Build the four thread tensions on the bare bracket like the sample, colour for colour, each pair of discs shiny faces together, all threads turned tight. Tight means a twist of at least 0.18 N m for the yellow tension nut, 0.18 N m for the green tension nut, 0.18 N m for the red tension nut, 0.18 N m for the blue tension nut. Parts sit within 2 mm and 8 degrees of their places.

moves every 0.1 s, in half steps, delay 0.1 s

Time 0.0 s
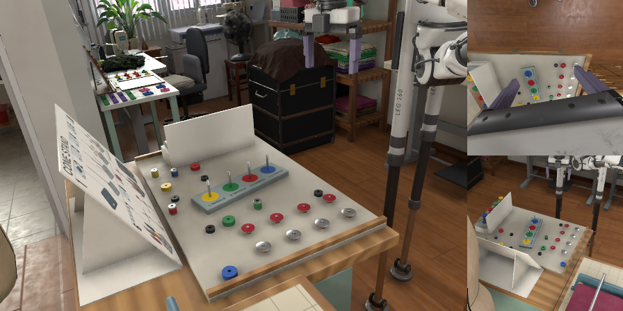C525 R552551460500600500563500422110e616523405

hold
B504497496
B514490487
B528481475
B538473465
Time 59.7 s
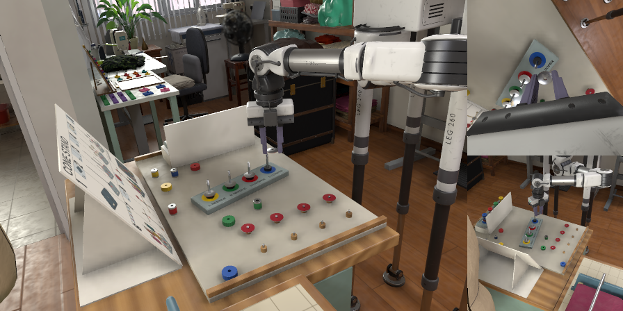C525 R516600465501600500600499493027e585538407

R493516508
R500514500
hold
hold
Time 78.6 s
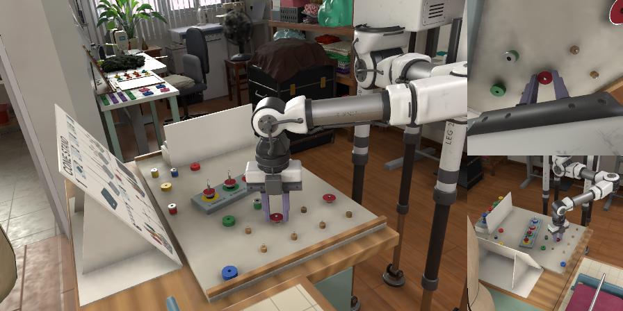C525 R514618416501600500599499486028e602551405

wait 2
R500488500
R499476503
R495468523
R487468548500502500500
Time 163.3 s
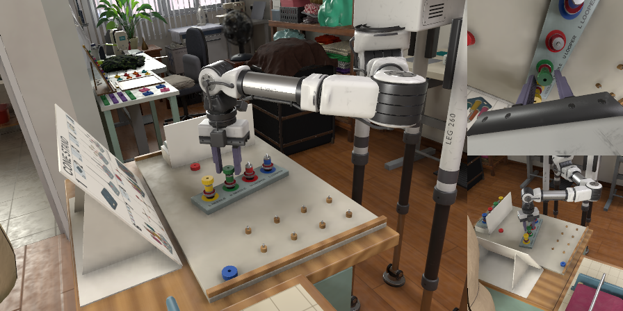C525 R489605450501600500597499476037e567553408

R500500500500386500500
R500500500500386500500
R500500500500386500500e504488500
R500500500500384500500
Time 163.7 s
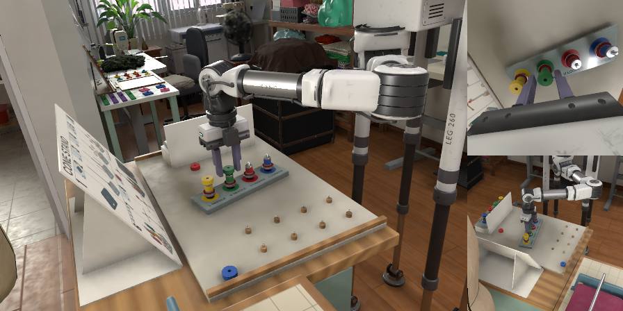C525 R489605450500600500583500556037e568549408

R501500502500384500500
R498500501500386500500
R500500500500386500500e503488501
R500500500502386499500
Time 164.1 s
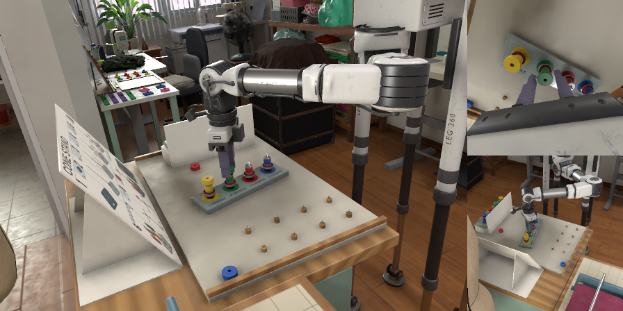C525 R489605450500600500515500599037e568546408

R500500500503384501500
R500498500500384500500
R500498500500386500500
R500500500500386500500
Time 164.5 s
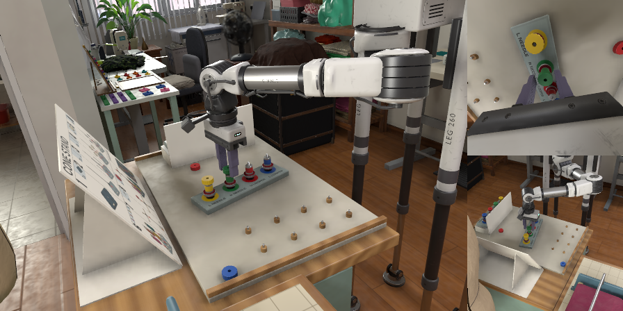C525 R489605450500600500436500577037e569542409

R500502500500386500500
R500500500500386500500e498482505
R500500500502384499500
R500500500502384499500
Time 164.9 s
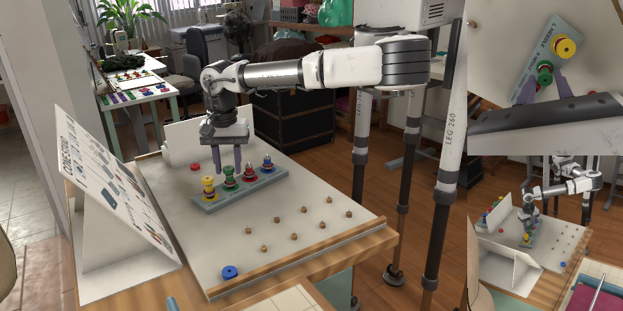C525 R489605450499600500400499505037e569538410

R500500500500386500500
R498500501500394500463
R500500500500432500500
R500498500500472500500
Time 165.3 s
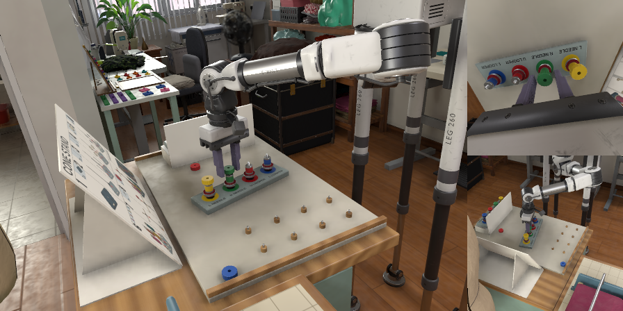C525 R489605450500600500428499431037e569531412

hold
R500500500
hold
hold
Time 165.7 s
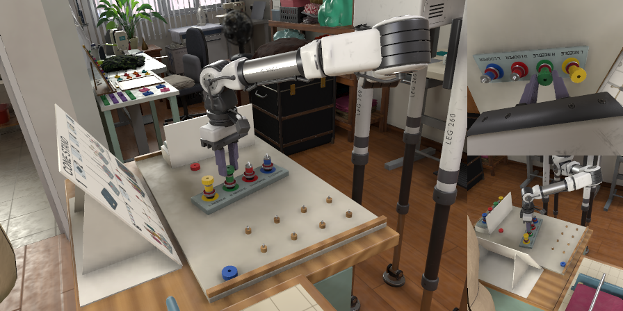C525 R489605450500600499429499429028e569531412

hold
R500500500500550500500
R500500500500600500500
R500500500500622500500
R500500500500624500500e499536489
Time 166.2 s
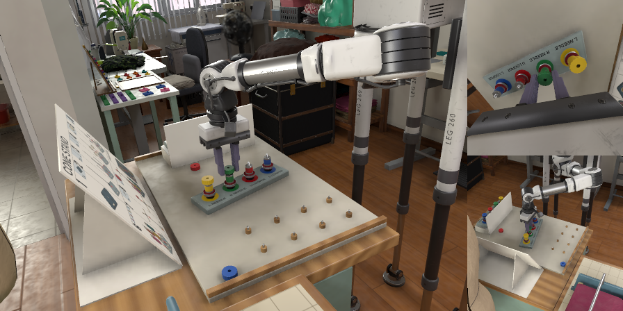C525 R489605450500600500405500468028e569533411

R500500500500624500500
R500500500500622500500
R500500500498622501500
R500500500498624501500
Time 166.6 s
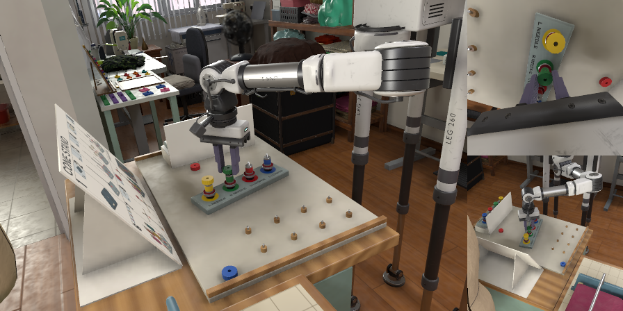C525 R489605450500600500415500553028e569540409

R500500500500624500500
R500500500500624500500
R500500500500624500500
R500500500500624500500
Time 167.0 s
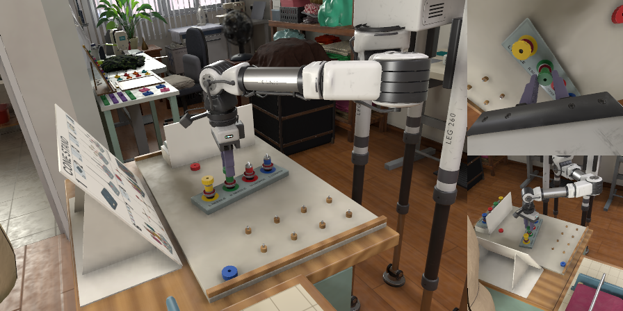C525 R489605450500600500489500599028e569544409

R500500500500622500500e498526496
R500500500500622500500
R500500500501624502500
R500500500501624502500
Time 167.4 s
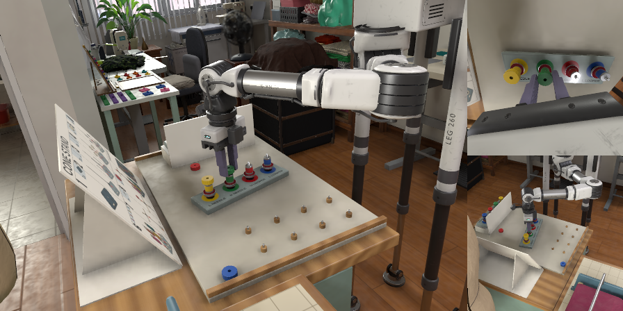C525 R489605450501600500571499571028e568549408

R500500500498624501500
R500500500498624501500
R500500500500624500500
R500500500500622500500
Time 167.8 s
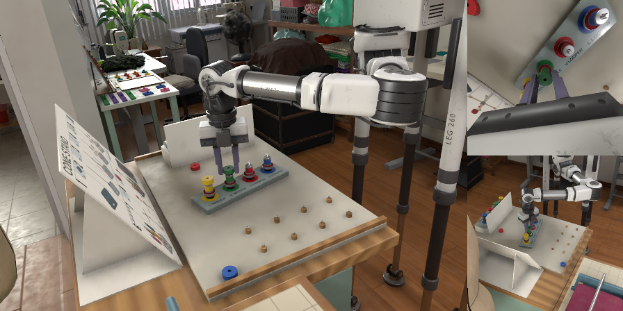C525 R489605450501600500597499478028e567552408

R500500500501622502500
R500500500501624502500
R500500500500624500500
R500500500498624501500
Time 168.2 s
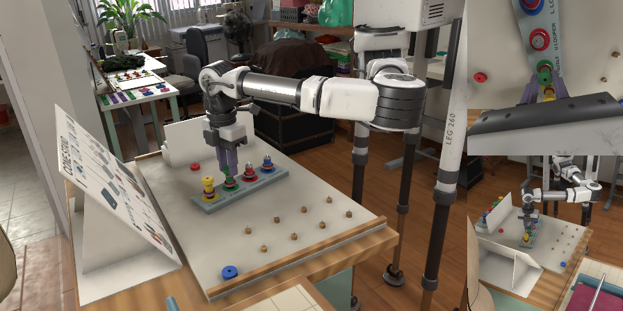C525 R489605450501600500554499416028e567554408

R500500500501624502500
R500500500500614500510
R502500499500574500509e502510499
hold
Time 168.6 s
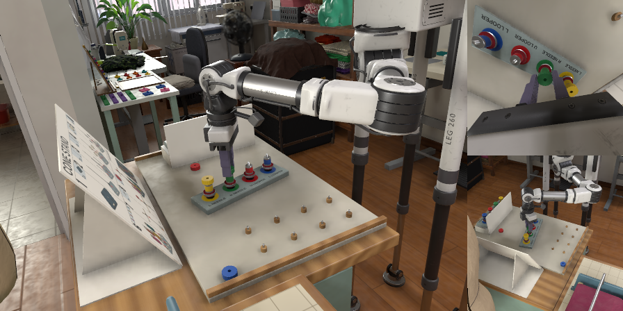C525 R489605450500600500474500404028e567556408

hold
hold
R498500501
R498500501500492500500
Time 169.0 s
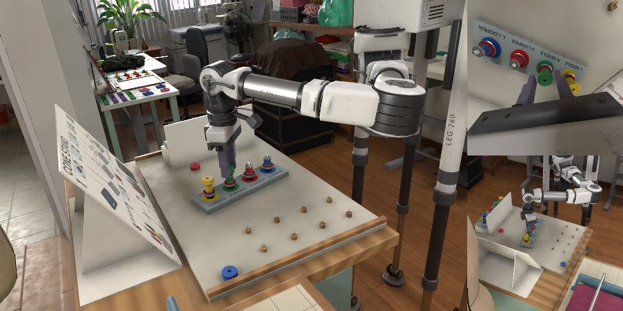C525 R489605450500600500468500405037e567557408

R500500500500454500500
R500500500500412500500
R500500500500390500500e502496499
R500500500500386500500
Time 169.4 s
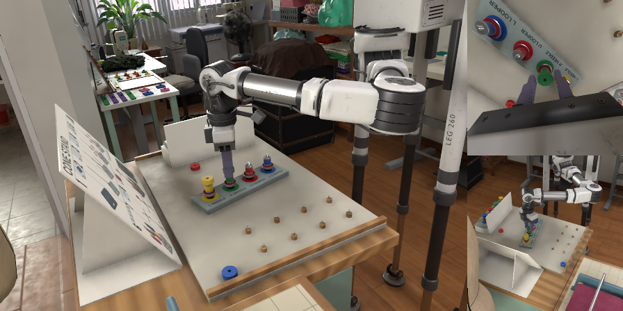C525 R489605450500600500510500401037e567556408

R500500500500386500500
R500500500502386499500
R500500500502384499500
R500500500500384500500
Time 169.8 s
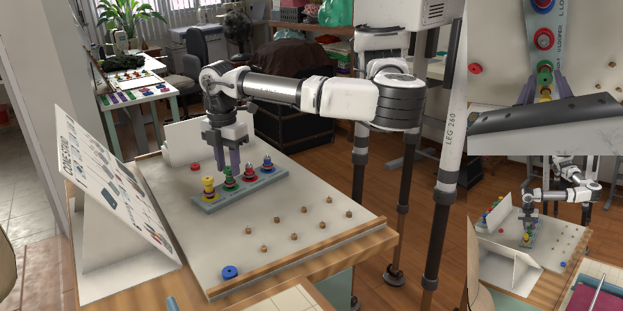C525 R489605450500600500580500440037e567554408

R500500500500386500500
R500498500500386500500e504490500
R500500500500384500500
R500500500502384499500
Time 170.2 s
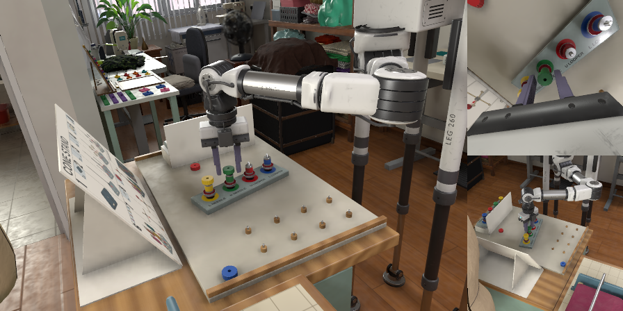C525 R489605450500600500598500520037e568551408

R500500500502386499500
R500500500500386500500e500492500
R500500500500386500500
R500500500500386500500
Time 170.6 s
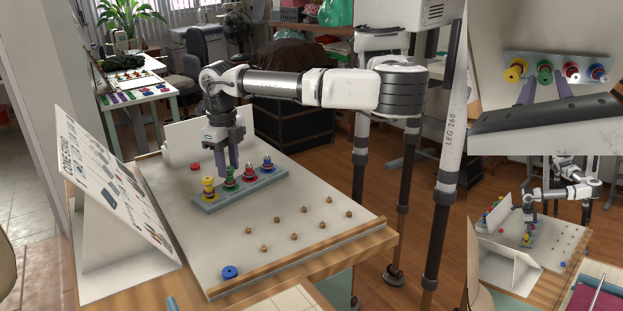C525 R489605450500600500551500586037e568549408

R500500500500384500500
R500500500500384500500
R500500500500386500500
R500500500500386500500
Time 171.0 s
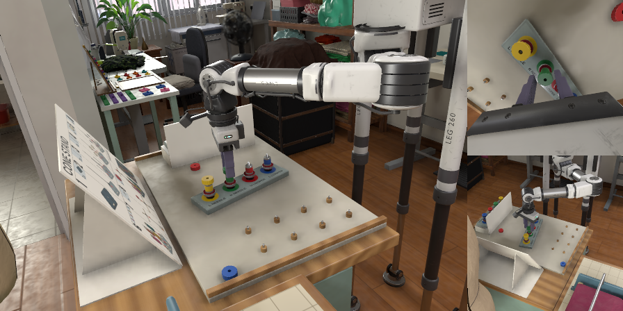C525 R489605450500600500461500592037e569544409

R500498500500386500500
R500500500500384500500
R500500500500384500500
R499500503501386502500e500484504
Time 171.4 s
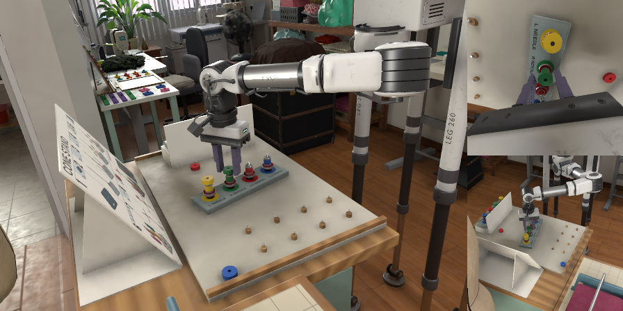C525 R489605450500600500409500542037e569540409

R500500500500386500500
R500500500502386499500
R500500500502386499500
R500500500500392500463
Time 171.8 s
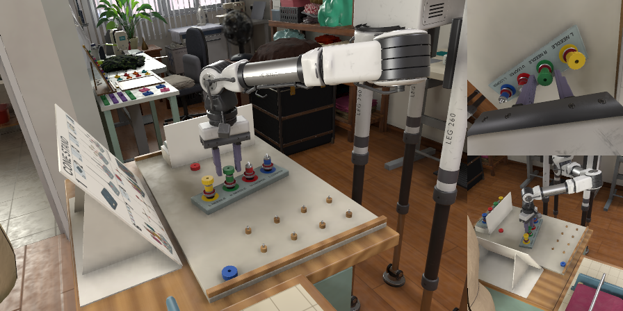C525 R489605450500600500408500462037e569536411

R500500500500430500500
hold
R500500500500496500500
hold
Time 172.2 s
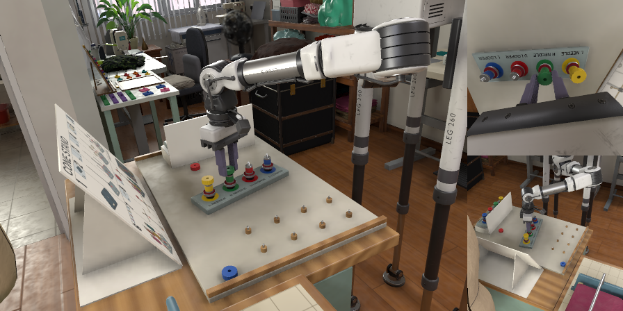C525 R489605450500600500431500428027e569532412

hold
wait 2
R502500499500546500500
R502500499500594500500
R500500500500614500500
